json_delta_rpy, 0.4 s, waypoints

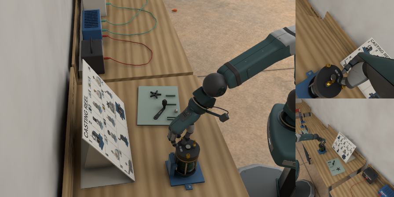R 505 334 152, 0 0 -100, 82 58 0, 5, tips 16 32 124, 16 62 125, 7 44 74. Base. Camera 458 1038 969, 17 -73 -66, -97 -22 0

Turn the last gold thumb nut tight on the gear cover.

{"arm": {"position": {"x": -21.3, "y": -40.7, "z": 0.8}, "rotation": {"roll": 0.0, "pitch": -0.1, "yaw": -2.5}, "grip": 0.06, "thumb": {"thumb_x": -0.6, "thumb_y": -0.4, "thumb_z": 0.2}, "index": {"index_x": -0.4, "index_y": 0.2, "index_z": 0.1}, "middle": {"middle_x": -0.8, "middle_y": -0.1, "middle_z": -0.3}}}
